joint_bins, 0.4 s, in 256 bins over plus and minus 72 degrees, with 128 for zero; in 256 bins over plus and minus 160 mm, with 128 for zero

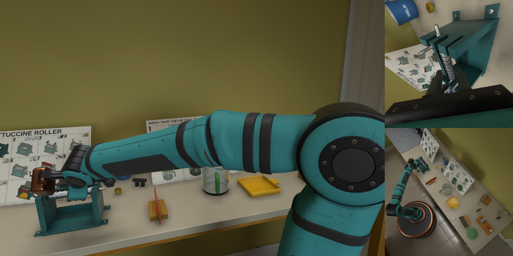R joints -32 -15 121 -40 30 -23, 603 261 126, 79 13 -60, -61 19 -77, 31. Base. Camera -181 274 472, 84 -49 -23, -51 -86 -3

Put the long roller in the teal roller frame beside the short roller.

140 124 119 158 135 101 100 128 128 128
